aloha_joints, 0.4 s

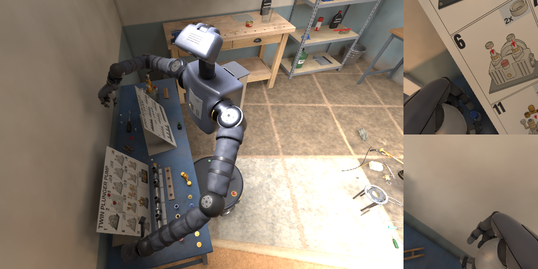R joints 51 72 -34 126 58 -93 58, 480 -350 1134, 1 0 -100, 95 -30 1, 11, tips 14 29 125, 15 65 126, 6 43 74, -10 41 65, -22 39 60. L joints 65 42 -95 53 112 -27 -20, 661 317 826, -5 -17 -98, -96 29 0, 12, tips 15 -27 124, 15 -66 125, 7 -43 75, -10 -40 66, -22 -39 59. Torso joints 774. Base. Camera 444 637 1860, -31 -56 -77, -85 52 -4
[1.137, 0.733, -1.658, 0.921, 1.962, -0.470, -0.347, 0.13, 0.015, -0.027, 0.124, 0.015, -0.066, 0.125, 0.007, -0.043, 0.075, -0.010, -0.040, 0.066, -0.022, -0.039, 0.059, 0.881, 1.259, -0.589, 2.196, 1.007, -1.623, 1.020, 0.11, 0.014, 0.029, 0.125, 0.015, 0.065, 0.126, 0.006, 0.043, 0.074, -0.010, 0.041, 0.065, -0.022, 0.039, 0.060, 0.774, 0.000, 0.000, 0.000]

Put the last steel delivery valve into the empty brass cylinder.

[1.137, 0.733, -1.658, 0.921, 1.962, -0.469, -0.346, 0.00, 0.015, -0.037, 0.125, 0.016, -0.058, 0.125, 0.006, -0.043, 0.075, -0.010, -0.040, 0.066, -0.021, -0.039, 0.060, 0.881, 1.259, -0.589, 2.196, 1.007, -1.622, 1.020, 0.11, 0.015, 0.029, 0.125, 0.014, 0.065, 0.125, 0.006, 0.043, 0.075, -0.010, 0.041, 0.066, -0.021, 0.039, 0.060, 0.774, 0.000, 0.000, 0.000]
